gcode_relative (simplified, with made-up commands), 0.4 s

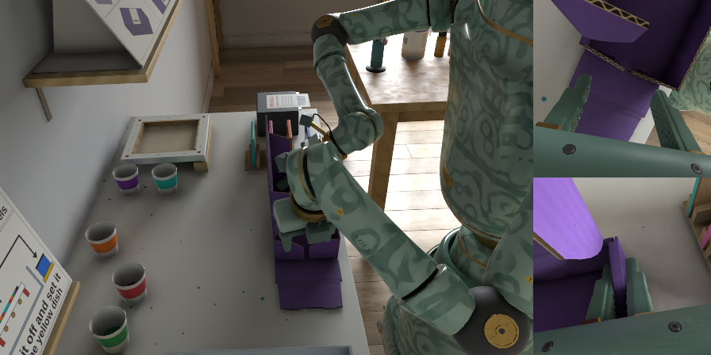R 500 -49 829, 79 2 -62, 1 -100 -1, 9. L 463 190 884, 3 -34 -94, -97 -24 5, 62. Base. Camera 509 770 1456, 3 -80 -60, -100 0 -4

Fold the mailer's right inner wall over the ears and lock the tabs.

T1 G91 G1 X0.0 Y0.0 Z0.0 A0.0 B0.0 C0.0 S7.2
T2 G91 G1 X-1.9 Y14.6 Z-0.7 A6.5 B5.2 C30.0 S61.5
